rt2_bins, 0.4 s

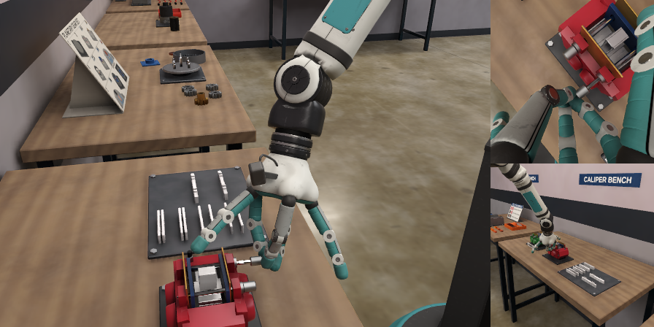R 702 -289 89, 48 9 -87, -60 -69 -40, 0, tips 0 -5 146, 104 -34 137, -4 5 143, -12 -3 149, -101 -33 138. Base. Camera 1119 2 499, -70 -55 -45, -61 79 -1

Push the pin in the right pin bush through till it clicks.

0 138 120 128 128 128 128 211 128 132 124 120 131 133 125 125 125 132 125 125 134 130 132 128 128 128
